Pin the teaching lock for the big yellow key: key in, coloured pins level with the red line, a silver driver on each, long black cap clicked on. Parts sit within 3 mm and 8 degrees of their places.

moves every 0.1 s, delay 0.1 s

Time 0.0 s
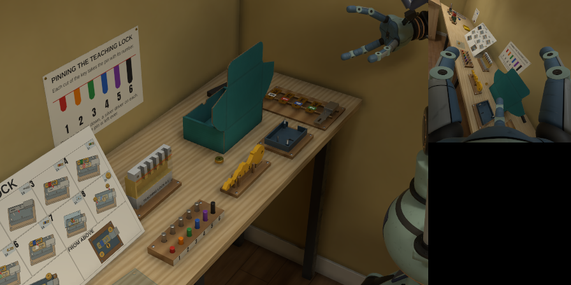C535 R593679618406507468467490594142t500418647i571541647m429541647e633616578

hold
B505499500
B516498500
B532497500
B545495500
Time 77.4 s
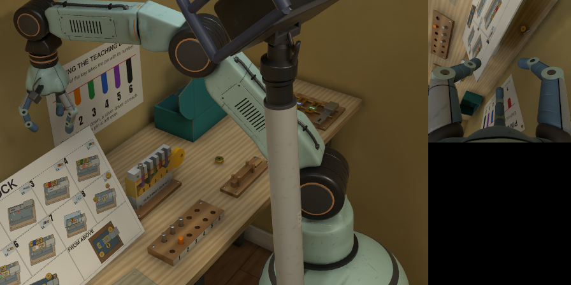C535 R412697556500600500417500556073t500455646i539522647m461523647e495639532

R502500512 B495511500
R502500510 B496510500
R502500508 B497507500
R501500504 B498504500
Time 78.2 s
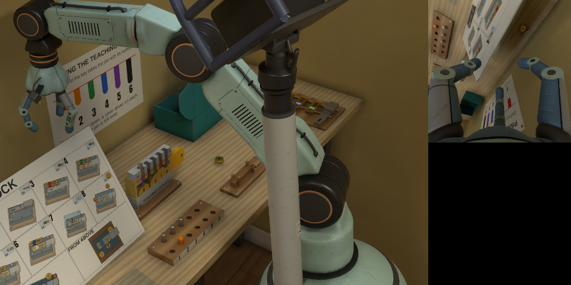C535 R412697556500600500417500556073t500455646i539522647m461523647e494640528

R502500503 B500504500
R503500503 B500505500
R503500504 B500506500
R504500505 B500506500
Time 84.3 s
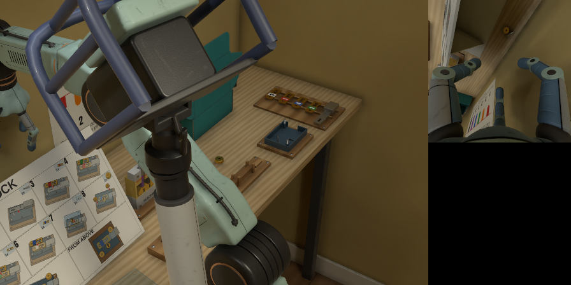C535 R389709552501600507417497556073t500455646i539522647m461523647e459646496

R495547496504501500500
R497547496503500501500
R498546496
R498547497
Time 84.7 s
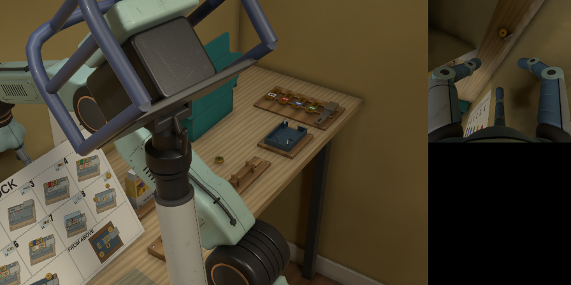C535 R385731550501599514417493556073t500455646i539522647m461523647e454650496

R498547497
R498542497
R498536497
R499532498
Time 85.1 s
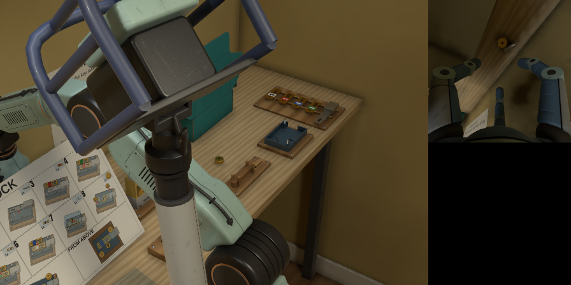C535 R384749549501599514417493556073t500455646i539522647m461523647e451654497

R498527498
R499522498
R499515499
R499508500
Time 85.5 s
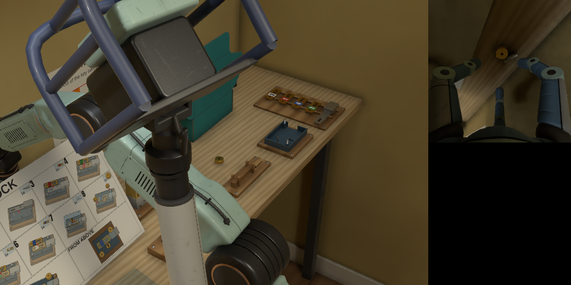C535 R384761548501599514417493556073t500455646i539522647m461523647e448659498

hold
hold
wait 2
R497504501500500499500
R494508503
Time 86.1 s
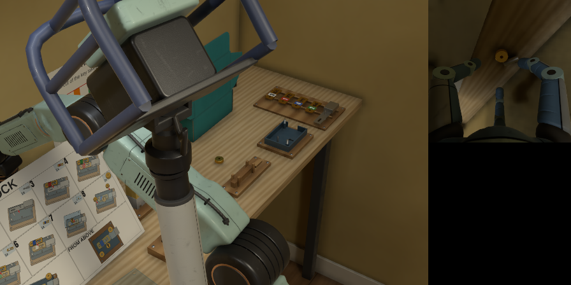C535 R383763548501599514417493556073t500455646i539522647m461523647e447662499

R494511503
R495511503
R498510501
R499507501
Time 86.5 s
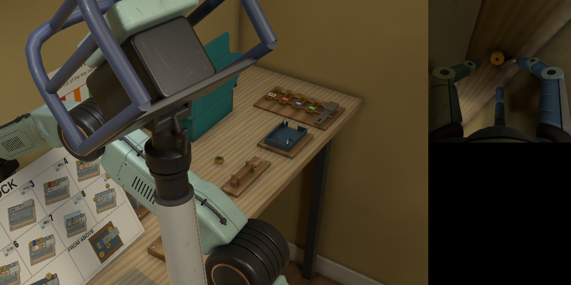C535 R381767549502599514417494556073t500455646i539522647m461523647e445666500

R500506500
R500506500
R501504501
R503501501
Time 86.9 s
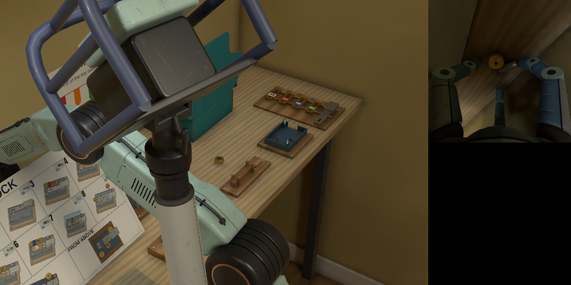C535 R381770549502599514417493556073t500455646i539522647m461523647e445667500

R505501502500501499500i500501500
R505501503
R505501503499500499500
R506501503t500501500i499500500
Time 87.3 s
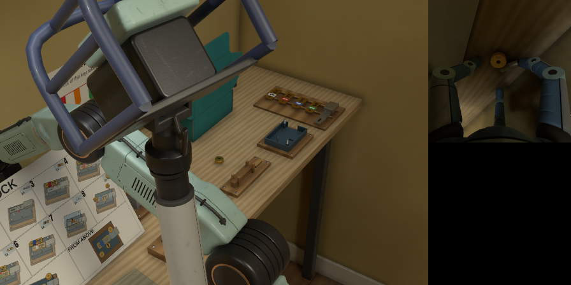C535 R382770550502599514418494556074t500455646i540523646m461523647e445667501

R506501503t500506499i493496499m507496498
R505501503499500499500t500513498i484490497m516491496
R505501503t500519495i476485493m524486492
R504500503t500498498i502500499m497502499
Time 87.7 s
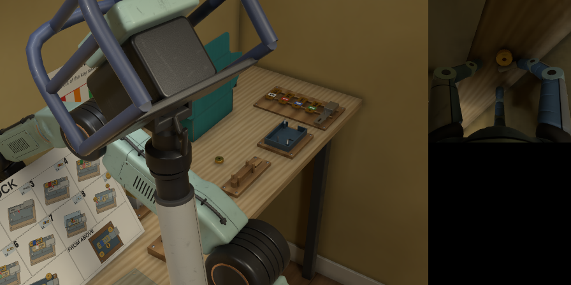C535 R385770551502599512418495556062t500461646i535520646m467519645e446666502

R503500502500500499500t500495500i504502500m495503500
R503500501499500499500t500488501i513508502m486508502
R502500501t500495500i506504500m493504500
R502500501i504503499
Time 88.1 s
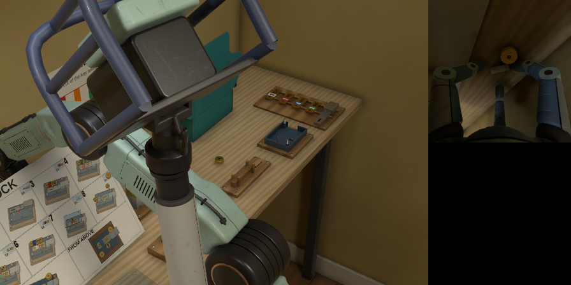C535 R386771552504599511417497556057t500462644i531518644m469518644e447666503

R501500501
hold
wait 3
R499500500t500505494i496497494m504498494
hold
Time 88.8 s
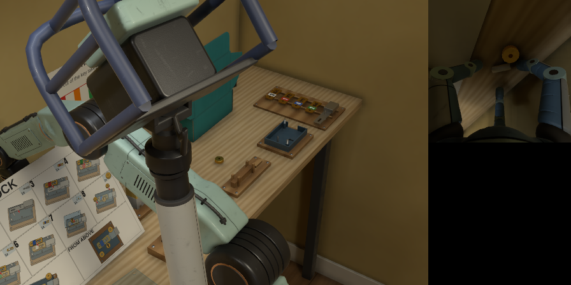C535 R387770552504599511417497556065t500459644i535521643m465520643e447666503

R497501499499500500500i496498494m503498494
R497501499498500500500t500503496i498499496m502498496
R499501500498500500500
R501500501m501499498
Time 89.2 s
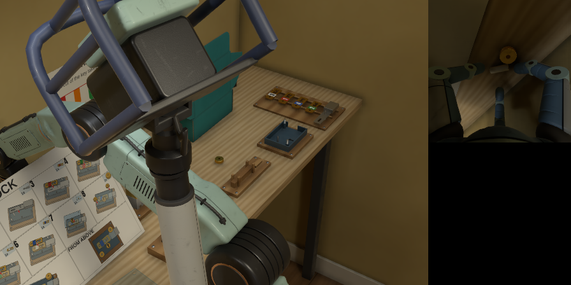C535 R386771552504600509417498556053t500465637i530517636m470517636e446668503

R503500502499500500500t500501502i497498499m503498499
R504500502498500500500t500505501i491495496m509495496
R504500502t500500499i500500499m500501500
R504500501499500500500i502501501
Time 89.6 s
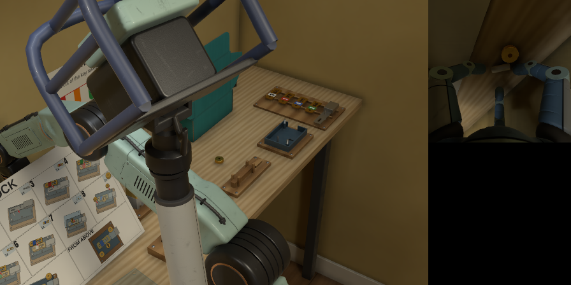C535 R387771553504600507417499556044t500468637i525515633m475514634e447668504

R504500500499500499500
R504500501498500499500
R504501501m499500500
R505501501i501501500
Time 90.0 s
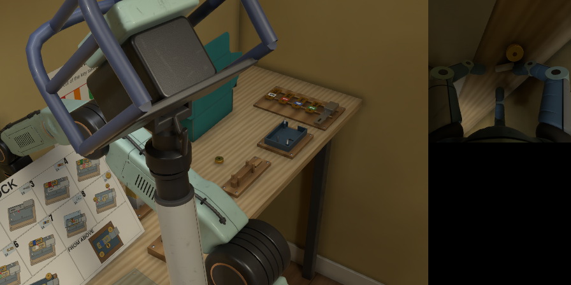C535 R389771553504600505417501556051t500466635i528516635m471517635e448668505

R505501501499500500500i502501500
R504501501
R503500501499501499500
R503500501i501500501
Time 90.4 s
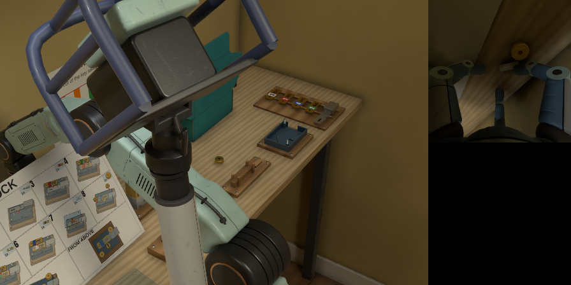C535 R391771553504600504417501556052t500466635i529517634m471517635e448667505

Ri500500501
R501501500
R501501500
hold
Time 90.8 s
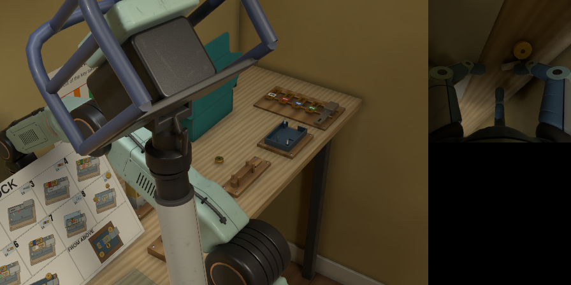C535 R391771553505600503418502557052t500466635i530517635m471517635e449667506

hold
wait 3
R495501497500502501500t500505498i496498498m504498498
R490501495500505501500
R488502495500506501500m504498498
